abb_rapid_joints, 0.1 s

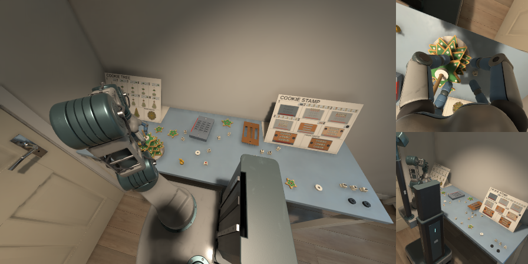R joints 23 29 -11 131 0 60 -26, 364 -265 137, 0 1 -100, 89 -45 -1, 68, tips 0 -48 157, 38 0 156, 0 39 156, -47 0 157. Torso joints 575. Base. Head -78 50. Camera -44 87 703, 13 -63 -77, -98 -21 0
MoveAbsJ [23.4,29.2,-10.9,131.0,-0.1,60.3,-25.6], vmax, fine, tool0;
g_MoveTo 67.8;
Set_thumb [0.0,-48.1,157.2];
Set_index [38.4,0.0,156.0];
Set_middle [0.0,38.7,155.6];
Set_ring [-47.3,0.0,157.4];
Set_torso [575.1];
Set_base [0.0,0.0,0.0];
Set_head [-77.9,50.0];

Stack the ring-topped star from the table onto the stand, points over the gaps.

MoveAbsJ [23.4,29.3,-10.6,132.3,0.0,58.5,-25.6], vmax, fine, tool0;
g_MoveTo 66.6;
Set_index [38.5,0.0,156.3];
Set_middle [0.0,38.3,155.5];
Set_ring [-46.8,0.5,157.4];
Set_base [0.1,0.0,0.0];
